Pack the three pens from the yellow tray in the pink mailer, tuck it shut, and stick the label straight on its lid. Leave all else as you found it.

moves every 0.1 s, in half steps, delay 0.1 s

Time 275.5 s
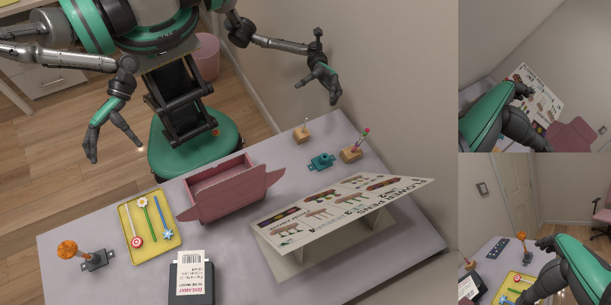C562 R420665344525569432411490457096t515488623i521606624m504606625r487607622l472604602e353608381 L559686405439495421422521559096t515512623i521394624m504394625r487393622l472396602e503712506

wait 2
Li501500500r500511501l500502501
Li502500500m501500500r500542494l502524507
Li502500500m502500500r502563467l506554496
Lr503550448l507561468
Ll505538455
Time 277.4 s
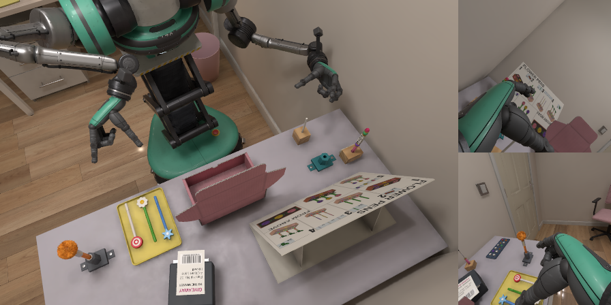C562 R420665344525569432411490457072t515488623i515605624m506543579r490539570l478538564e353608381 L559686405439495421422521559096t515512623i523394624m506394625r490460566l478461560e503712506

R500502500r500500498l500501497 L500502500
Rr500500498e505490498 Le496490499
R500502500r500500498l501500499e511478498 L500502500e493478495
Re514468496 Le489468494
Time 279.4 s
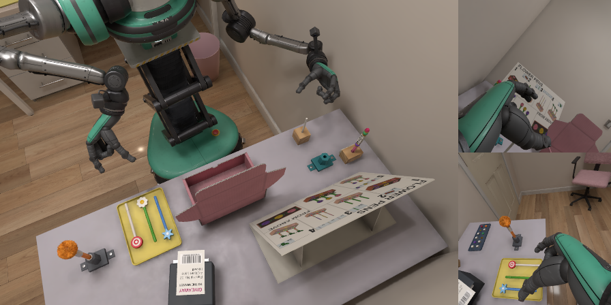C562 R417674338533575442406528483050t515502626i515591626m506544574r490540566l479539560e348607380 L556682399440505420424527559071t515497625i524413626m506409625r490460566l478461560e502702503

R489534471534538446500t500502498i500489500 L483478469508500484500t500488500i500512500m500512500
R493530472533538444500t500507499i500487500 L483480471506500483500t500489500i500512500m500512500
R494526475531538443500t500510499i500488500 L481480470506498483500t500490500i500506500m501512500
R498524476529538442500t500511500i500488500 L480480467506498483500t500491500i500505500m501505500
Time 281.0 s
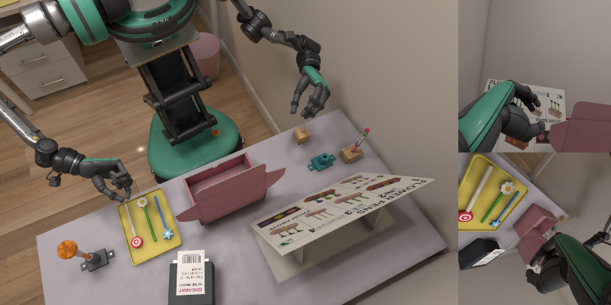C562 R424685321567512427558554561000t516535622i517555623m506544573r490540565l479539558e323638397 L541669373454547425442549565026t515474625i524432625m506433625r490460566l479461560e517695494

R525510519500524475500r500500501 L490490486503500492500
R531530532506536489500 L486486478504498489500
R536550542517548506500 L482484472507498486500
R521560531531546520500e517542489 L481480470506500483500
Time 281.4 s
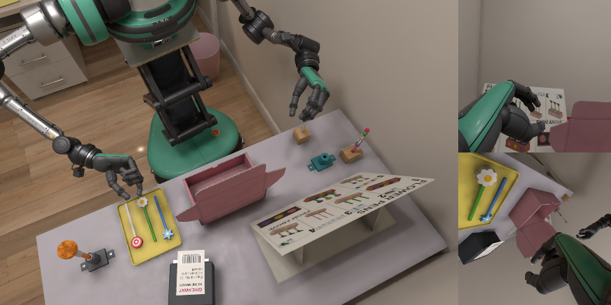C562 R430689325548504412579543545009t515530624i515564625m506544575r490540566l478539559e323648400 L539666369459553426446551567026t515474625i524432625m506433625r490460566l479461560e519694489

R493560502546540525500e523512472 L483482471505500485500
R469560480558532521500e519492471 L481482470505500485500
R458558475568526507500e514492477 L480484467508498484500
R460550482572520494500 L480480467507498481500
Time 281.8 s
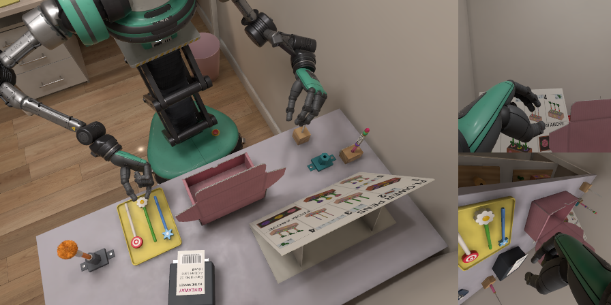C562 R428702326523534409583543536010t515529624i515564625m506544575r490540566l478539559e326650396 L536664364464559428451554569026t515474625i524432625m506433625r490460566l479461560e521692484

R468546493572514483500 L481482470506500483500
R478542503570510476500 L481480470506500483500
R485542507569506471500 L481480470506498483500
R494548506553504476500 L480480467506498483500
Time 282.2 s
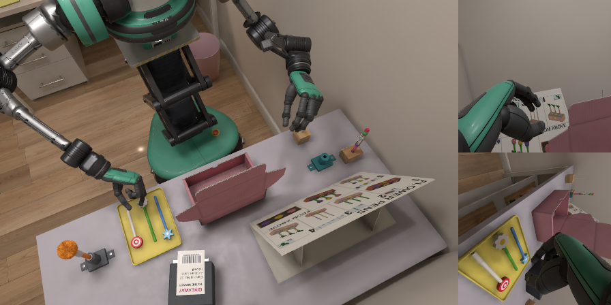C562 R421713324518572433589516542010t515529624i515564625m506544575r490540566l478539559e328650393 L533660357472567431457556571026t515474625i524432625m506433625r490460566l479461560e522689477

R502558501528502487500 L480482467506500483500
R506560496 L482482472505500485500
R505550493 L486486478505500487500
R502530494 L492492487
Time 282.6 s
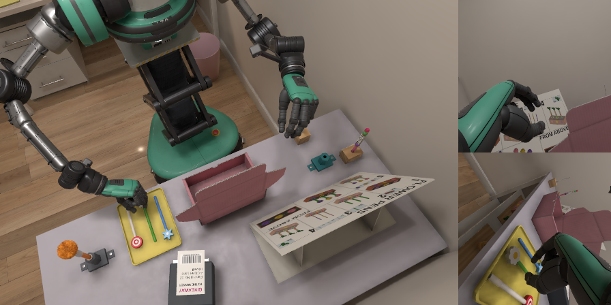C562 R421726325526584453591496542010t515529624i515564625m506544575r490540566l478539559e334662393 L529656350482573434464557574026t515474625i524432625m506433625r490460566l479461560e523684468

R501512498 L496496494501500496500
R502502501
L499498502
hold
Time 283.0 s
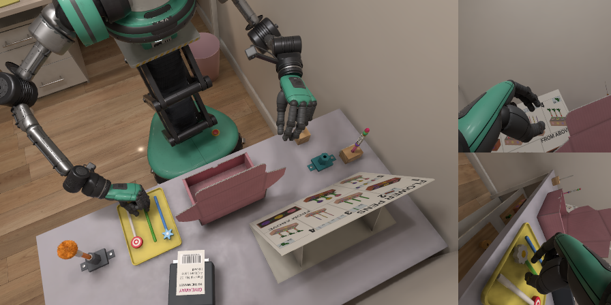C562 R421729324525584452591497542010t515529624i515564625m506544575r490540566l478539559e335664393 L528656349484574435466558574026t515474625i524432625m506433625r490460566l479461560e523684467

hold
hold
R501504498
R503508497
R505510498
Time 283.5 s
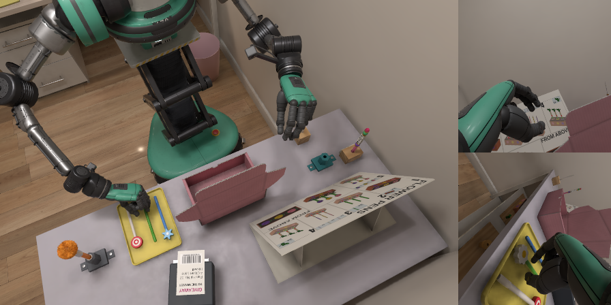C562 R422729324525584452591497542010t515529624i515564625m506544575r490540566l478539559e335664393 L528656349484574435466558574026t515474625i524432625m506433625r490460566l479461560e523684467

R505510498
R505510498500498500500
R505510498
R499500502500500500500
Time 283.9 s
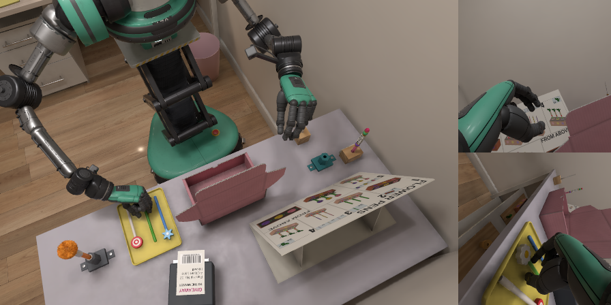C562 R423731323526584452590497543010t514529624i515564625m506544575r490540566l478539559e337666393 L528656349484574435466558574026t515474625i524432625m506433625r490460566l479461560e523684467

R497498501
hold
hold
hold
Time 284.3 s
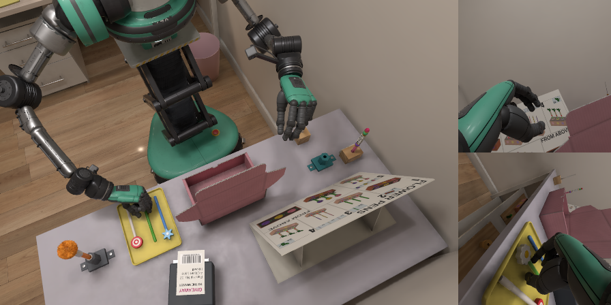C562 R423731323526584452590497543010t515529624i515564625m506544575r490540566l478539559e336666393 L528656349484574435466558574026t515474625i524432625m506433625r490460566l479461560e523684467

hold
R502504501
R502506501t500503500i500497500
R500506500t500505500i500495500
Ri501495500
Rt501505500i501494500
Rt502505500i501494500
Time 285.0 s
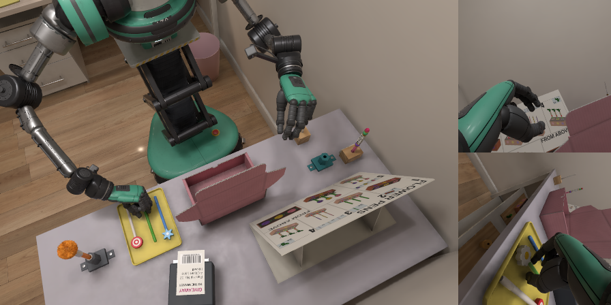C562 R423731323526584452590497543006t514531624i515561626m506544575r490540566l478539559e336666393 L528655349484574435466558574026t515474625i524432625m506433625r490460566l479461560e523684467

Rt501505500i501493500
Rt501505500i501492499
Rt501505500i501494499
Rt501504499i501492498
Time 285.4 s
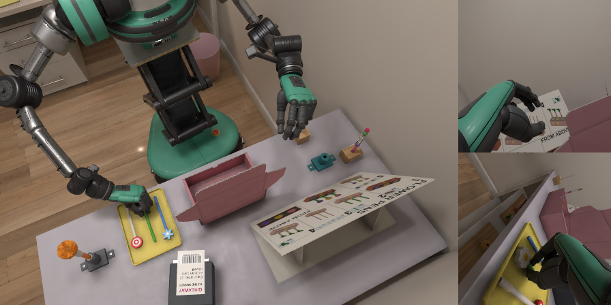C562 R423731324526584452590496543000t514536625i516557627m506544575r490540566l478539559e337666393 L528656349484574435466558574026t515474625i524432625m506433625r490460566l479461560e523684467

Rt501508497i502487496m500500497r500501498l501500499
Rt502513495i503481493r500500497l501500497
Rt502514495m500500497r500500497
Rt502516495i503482493m500500497r500500497l501500497
R498496499m500500497r500500497
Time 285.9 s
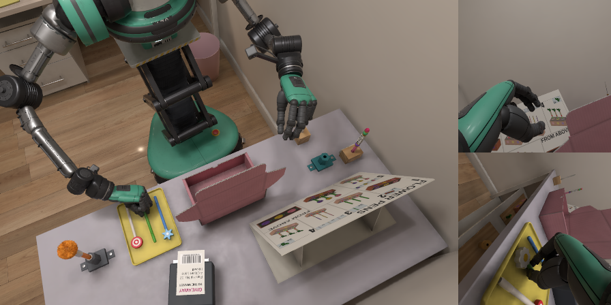C562 R423731323526584452590496543000t514537624i516555626m506544571r490540563l479539556e337666393 L528656349484574435466558574026t515474625i524432625m506433625r490460566l479461560e523684467

R498484499m500500497r500500497l501501498
R499468497t502514496i503485495m500500497r500500497l500500498
R500458500t502509497i502490497m500500497l500500498
R499470502i502491497m500500497r500501498l500501498
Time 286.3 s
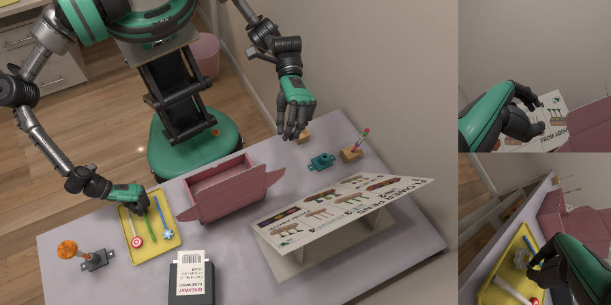C562 R423726323526584452590497543000t514536625i517554626m506544567r490540559l479539553e335664393 L528656349484574435466558574026t515474625i524432625m506433625r490460566l479461560e523684467

Ri501491497
hold
Rr499502499l500501500
R502496501
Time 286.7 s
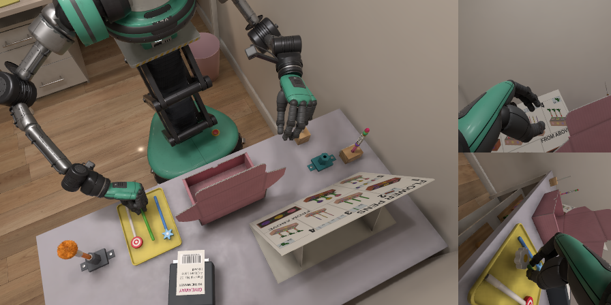C562 R423725323526584452590497543000t515536625i517555626m506544565r490541558l479541552e335663393 L528656349484574435466558574026t515474625i524432625m506433625r490460566l479461560e523684467

R504482512498508499500
R507468524498518499500
R515462529498530499500
R524460528499538497500
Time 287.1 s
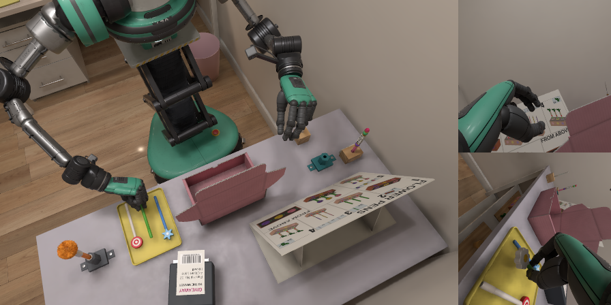C562 R424720327520584449595497532000t515536625i517555626m506544565r490542558l479541552e331656393 L528656349484574435466558574026t515474625i524432625m506433625r490460566l479461560e523684467

R529458527499540496500
R532458530499542496500
R534456529499546496500
R537454528498548495500
